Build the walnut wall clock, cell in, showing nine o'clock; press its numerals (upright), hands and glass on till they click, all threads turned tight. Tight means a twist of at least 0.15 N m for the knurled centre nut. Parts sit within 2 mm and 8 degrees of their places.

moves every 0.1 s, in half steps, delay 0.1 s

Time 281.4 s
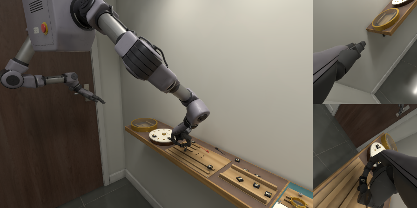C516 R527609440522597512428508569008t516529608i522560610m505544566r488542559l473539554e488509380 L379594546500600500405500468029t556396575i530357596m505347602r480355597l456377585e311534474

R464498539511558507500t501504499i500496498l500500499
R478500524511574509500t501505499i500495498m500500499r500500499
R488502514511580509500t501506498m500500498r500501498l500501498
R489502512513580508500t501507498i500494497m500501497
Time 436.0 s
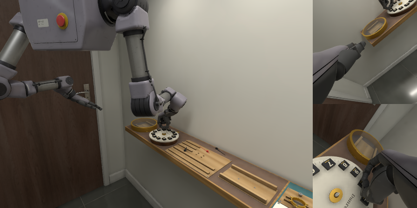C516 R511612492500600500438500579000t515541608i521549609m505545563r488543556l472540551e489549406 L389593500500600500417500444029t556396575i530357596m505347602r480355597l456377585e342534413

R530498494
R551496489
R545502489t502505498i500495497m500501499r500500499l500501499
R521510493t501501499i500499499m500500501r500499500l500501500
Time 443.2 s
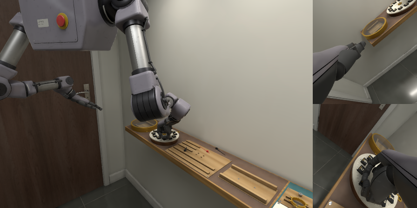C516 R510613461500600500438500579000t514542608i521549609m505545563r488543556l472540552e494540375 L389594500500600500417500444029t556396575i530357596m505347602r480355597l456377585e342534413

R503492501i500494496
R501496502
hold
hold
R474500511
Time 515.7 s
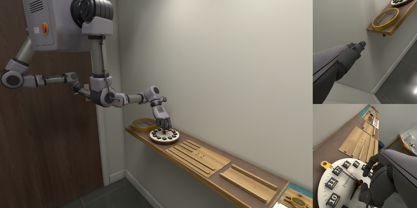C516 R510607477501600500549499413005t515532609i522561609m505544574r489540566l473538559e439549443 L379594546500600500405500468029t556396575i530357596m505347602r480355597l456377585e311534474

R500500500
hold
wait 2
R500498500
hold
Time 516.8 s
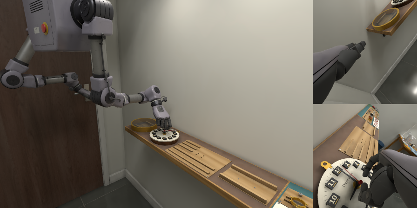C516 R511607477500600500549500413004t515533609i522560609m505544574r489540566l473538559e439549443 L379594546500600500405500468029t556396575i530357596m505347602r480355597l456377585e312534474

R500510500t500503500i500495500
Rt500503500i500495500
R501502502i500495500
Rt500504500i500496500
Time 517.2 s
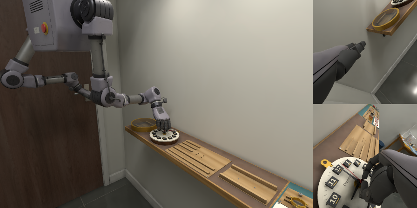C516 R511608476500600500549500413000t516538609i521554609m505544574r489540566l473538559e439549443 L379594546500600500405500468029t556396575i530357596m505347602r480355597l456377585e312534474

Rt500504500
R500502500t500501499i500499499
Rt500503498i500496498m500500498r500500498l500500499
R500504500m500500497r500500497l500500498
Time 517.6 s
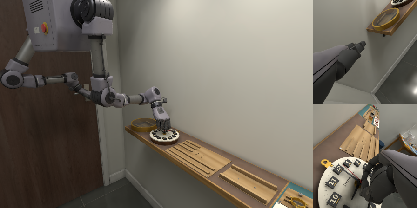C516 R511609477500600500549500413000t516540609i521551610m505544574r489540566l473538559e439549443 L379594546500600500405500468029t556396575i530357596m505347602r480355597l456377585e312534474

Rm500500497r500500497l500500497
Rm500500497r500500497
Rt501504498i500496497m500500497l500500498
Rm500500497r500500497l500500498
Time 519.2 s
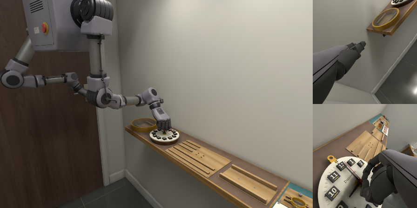C516 R511609476500600500565500424000t515541608i521550609m505545565r488542557l472540552e435549439 L379594546500600500405500468029t556396575i530357596m505347602r480355597l456377585e311534474

R500502500
hold
hold
R500502500500490500500
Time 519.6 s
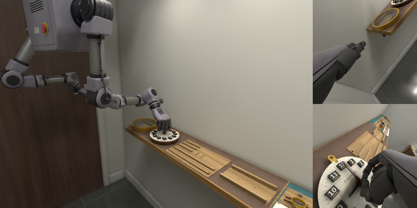C516 R511609476500600500565500424000t515541608i521550609m505545565r488542557l472540552e435549439 L379594546500600500405500468029t556396575i530357596m505347602r480355597l456377585e311534474

R500502500500482500500
R499502498500486500500
hold
R500502500
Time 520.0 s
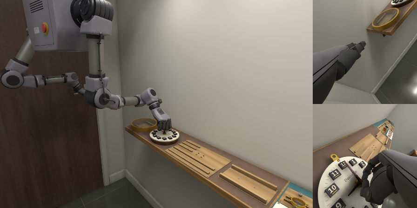C516 R511609476500600500572500430000t515541608i521550609m505545565r488542557l472540552e434549438 L379594546500600500405500468029t556396575i530357596m505347602r480355597l456377585e312534474

hold
hold
R500504500
R500508500
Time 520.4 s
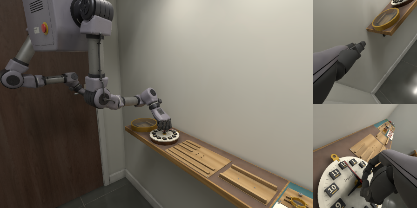C516 R511609476500600500572500430000t515541608i521550609m505545565r488542557l472540552e434549437 L379594546500600500405500468029t556396575i530357596m505347602r480355597l456377585e312534474

hold
hold
hold
R498506501500508500500
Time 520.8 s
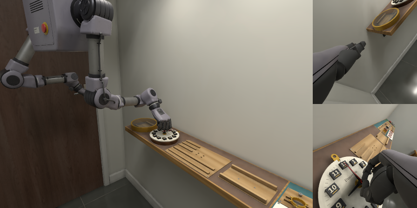C516 R511609476501600500572500430000t515540607i521549608m505545565r488542557l472540552e434549437 L379594546500600500405500468029t556396575i530357596m505347602r480355597l456377585e312533474

R498506501500512500500
R500508500500510500500
hold
R499508498
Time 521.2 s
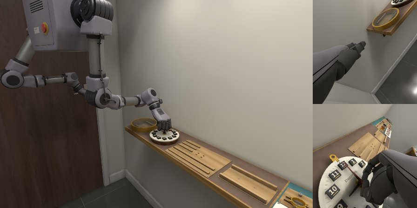C516 R511610476501600500568499427000t515541607i521549608m505545565r488542557l472540552e435549439 L379594546500600500405500468029t556396575i530357596m505347602r480355597l456377585e312534474

hold
hold
R500504500
R500500500
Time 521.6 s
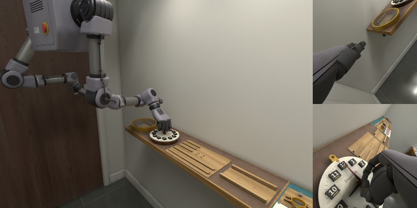C516 R511610476501600500568499426000t514540607i521549608m505545565r488542557l472540552e435549439 L379594546500600500405500468029t556396575i530357596m505347602r480355597l456377585e312534474

R500494500
R500492500
R500494500
hold
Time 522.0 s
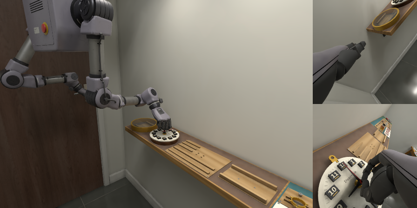C516 R511608476501600500568500426000t515540608i521549609m505545565r488542557l472540552e435549439 L379594546500600500405500468029t556396575i530357596m505347602r480355597l456377585e311534474

hold
R500488500
R497478503503500501500
R485474520511494507500
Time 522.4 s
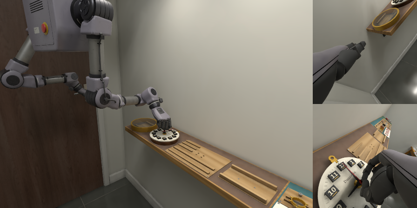C516 R511607476501600500568500426000t515540608i521549609m505545565r488542557l472540552e435549439 L379594546500600500405500468029t556396575i530357596m505347602r480355597l456377585e311534474

R471478539523488513500t501502499i500498499
R455474557540484525500m500499501r500500501l500499501
R450472565555480533500m500499502r500499502l500499502
R452472566562480536500t501502499m500499502r500499502
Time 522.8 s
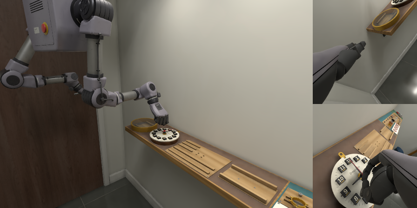C516 R503601486487597521572524435000t515540608i521549609m505544565r488542558l472539553e430549437 L379594546500600500405500468029t556396575i530357596m505347602r480355597l456377585e311534474

R455474561565480538500i500499499m500500502
R456478559566484540500r500500501
R458480558566486541500m500500501
R458480558567490545500r500500501
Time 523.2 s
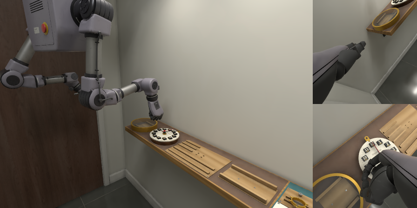C516 R493596499462576553568562461000t515540608i521550609m505544567r488541560l473539554e433549428 L379594546500600500405500468029t556396575i530357596m505347602r480355597l456377585e311534474

R457480561566492546500l500500501
R453482562564496546500
R448482567564498548500
R450482565555502545500
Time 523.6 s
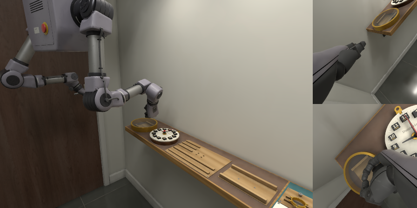C516 R483590513441530575545589500000t515540608i521550609m505544568r488541560l473539555e442547416 L379594546500600500405500468029t556396575i530357596m505347602r480355597l456377585e311534474

R454482564544502538500
R462486552532502527500
R475488538520502517500
R487494517509502510500
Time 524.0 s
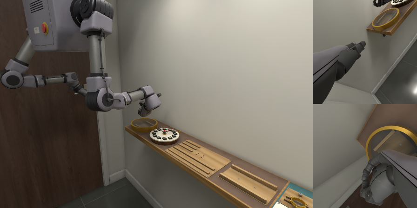C516 R472584527439485578518593532000t515540608i521550609m505544568r488541560l473539555e442548420 L379594546500600500405500468029t556396575i530357596m505347602r480355597l456377585e312534474

hold
R500502500
hold
Rt500501499
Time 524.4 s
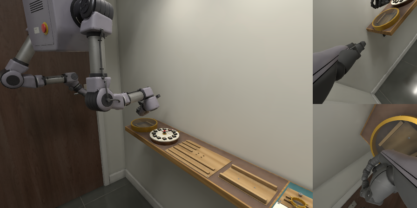C516 R471584528440481578516593534000t515540608i521550609m505544568r488541560l473539555e442548421 L379594546500600500405500468029t556396575i530357596m505347602r480355597l456377585e312534474

hold
B499496495
B495484481
B490469463
B485458451
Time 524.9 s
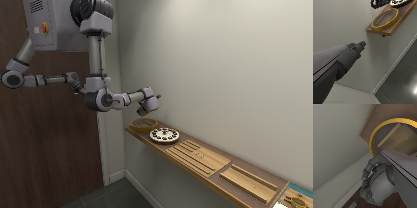C516 R473584525442481579516593534000t515540608i521550609m505544568r488541560l473539555e443548418 L382593545500600500405500470029t556396575i530357596m505347602r480355597l456377585e313533474

Rt501502499 B485458451
B489468463
B495484481
hold
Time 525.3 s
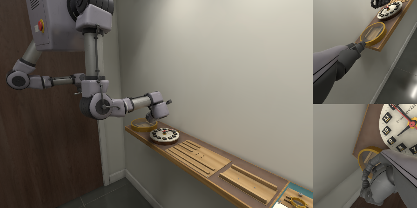C516 R491584498453482586521593531000t515540608i521550609m505544568r488541560l473539555e446548397 L403594529500600500402500483029t556396575i530357596m505347602r480355597l456377585e325534469

hold
hold
hold
hold
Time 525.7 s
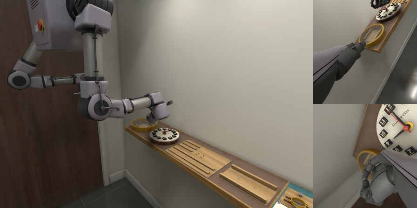C516 R491584497453481587521593531000t515540608i521550609m505544568r488541560l473539555e446548396 L403594530500600500401500483029t556396575i530357596m505347602r480355597l456377585e325534469

hold
Rt502501500i500501501m500500501
Rt519511501i501516510m500497513r500499504
Rt537525496i505558511m500518546r501501529l501498513
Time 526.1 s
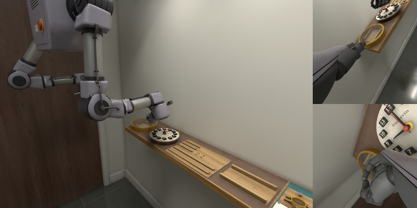C516 R491584497453481587521593531000t515540608i521550609m505544568r488541560l473539555e446548396 L403594530500600500401500483029t556396575i530357596m505347602r480355597l456377585e325534469

Rt542539484i508580493m500569554r498534557l498515541
Rt527546472i507565482m500603523r493589543l489558544
Rt503542470i504537477m500589488r492596510l483584514
Rt493526480r494564483
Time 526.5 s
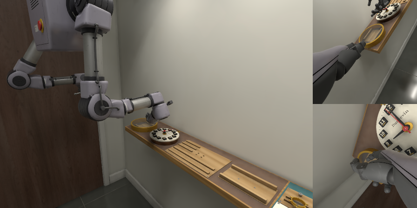C516 R491584497453481587521593531029t566585589i529633607m505625622r485600622l466573604e446548396 L403594530500600500401500483029t556396575i530357596m505347602r480355597l456377585e325534469

Ri501507493r498521486
Rt496504498m500505495r499509491l498508492
Rt497502499r499506494 L504494501496496499500
Rt498501500 L511480503485486501500
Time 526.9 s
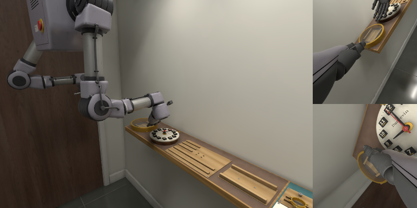C516 R491584497453481587521593531029t557603575i530643597m505652603r480641601l456621586e446548396 L403594530500600500401500483029t556396575i530357596m505347602r480355597l456377585e325534470

Rr500502498 L528472508471474501500
Rr500501499 L545474510458464501500
R501500502 L559482512448456500500
L561490512439450499500
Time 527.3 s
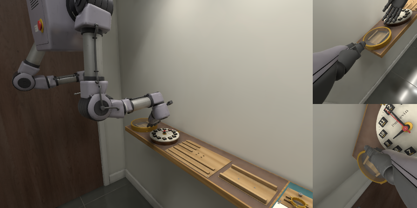C516 R491584497454481587521593531029t555604575i530643597m505653602r480644598l456622585e446548396 L410589530502597477407494464029t556396575i530357596m505347602r480355597l456377585e332540477

L555496514437448500500
L552498512435446500500
L552498510435448500500
L549500507434450498500
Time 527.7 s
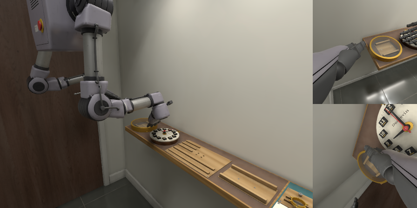C516 R491584497454481587521593531029t555604575i530643597m505653602r480645597l456622585e446548396 L423587531518578440425471440029t556396575i530357596m505347602r480355597l456377585e339544489

L544502507434450498500
L542504507436450498500
R500500500 L546504504434450498500
L547502503434452497500
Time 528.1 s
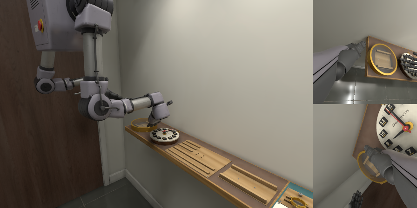C516 R491584497454481587521593531029t555604575i530643597m505653602r480645597l456622585e446548396 L432586532541548422445446437029t556396575i530357596m505347602r480355597l456377585e341545494

L551502502434452497500
L552502500434452497500
R500498500 L554502499436454496500
L554502499444460495500
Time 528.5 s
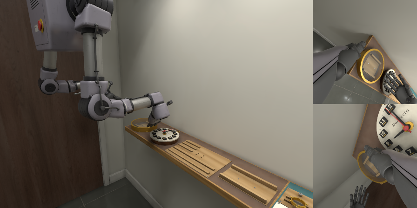C516 R491584497453481587521593531029t555604575i530643597m505653602r480645597l456622585e446548396 L445585533572504430464417457029t556396575i530357596m505347602r480355597l456377585e347547494

L552500500453468497500
L544498498465476497500
L531498498479484499500
R498502501
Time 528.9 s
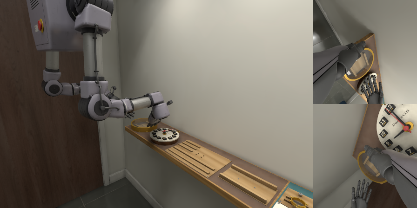C516 R491584498453481587521593531029t555604575i530643597m505653602r480645597l456622585e446548396 L456584533585482450468408478029t556396575i530357596m505347602r480355597l456377585e354548490

hold
L499500503500500500500
hold
hold
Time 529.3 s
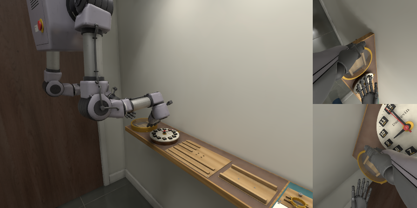C516 R491584498453481587521593531029t555604575i530643597m505653602r480645597l456622585e445548396 L457584533585481452468407480029t556396575i530357596m505347602r480355597l456377585e354548490

R499510503 L501512497
R497522505 L503522497
R497524505 L503524497
R499520503 L502520499
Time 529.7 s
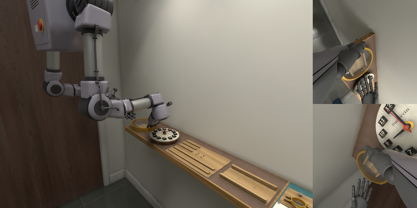C516 R491586498453481587521593531029t555604575i530643597m505653602r480645597l456622585e446548397 L457586533585481451468407480029t556396575i530357596m505347602r480355597l456377585e355548490

R499514503 L503514497
R496508506 L507508496
R493502511 L510504492
R491500511 L510500492
